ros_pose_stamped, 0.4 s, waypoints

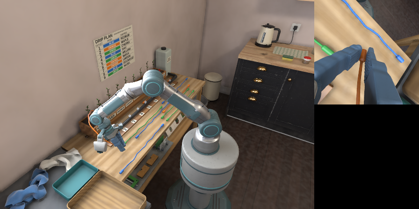R 510 165 53, -50 6 -86, -15 98 15, 12. Base. Camera 91 916 1001, 21 -77 -60, -97 -25 -1
pose: {position: {x: 0.5100, y: 0.1653, z: 0.0529}, orientation: {x: 0.091, y: -0.961, z: -0.053, w: 0.256}}
gripper: {position: 0.0122}
base: {forward: 0.0000, left: 0.0000, turn_left: 0.000}

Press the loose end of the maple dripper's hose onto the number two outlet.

pose: {position: {x: 0.5537, y: 0.0644, z: 0.0875}, orientation: {x: 0.207, y: -0.975, z: -0.071, w: 0.035}}
gripper: {position: 0.0002}
base: {forward: 0.0001, left: 0.0000, turn_left: 0.000}
